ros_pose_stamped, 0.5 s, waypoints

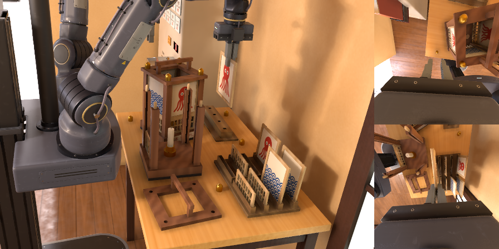R 514 -101 409, 1 0 -100, 100 -7 1, 5. L 382 384 363, 0 0 -100, 0 -100 0, 20. Base. Camera -10 -1144 756, 32 84 -44, 94 -32 6
right_pose: {position: {x: 0.5143, y: -0.1008, z: 0.4091}, orientation: {x: 0.732, y: 0.681, z: 0.002, w: 0.004}}
right_gripper: {position: 0.0047}
left_pose: {position: {x: 0.3817, y: 0.3836, z: 0.3633}, orientation: {x: -1.000, y: 0.000, z: -0.002, w: 0.001}}
left_gripper: {position: 0.0204}
base: {forward: 0.0000, left: 0.0000, turn_left: 0.000}

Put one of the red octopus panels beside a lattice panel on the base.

right_pose: {position: {x: 0.3987, y: -0.0606, z: 0.4524}, orientation: {x: 0.732, y: 0.681, z: 0.000, w: 0.001}}
right_gripper: {position: 0.0000}
left_pose: {position: {x: 0.3819, y: 0.3836, z: 0.3633}, orientation: {x: -1.000, y: 0.000, z: -0.003, w: 0.000}}
left_gripper: {position: 0.0214}
base: {forward: 0.0001, left: -0.0002, turn_left: 0.001}
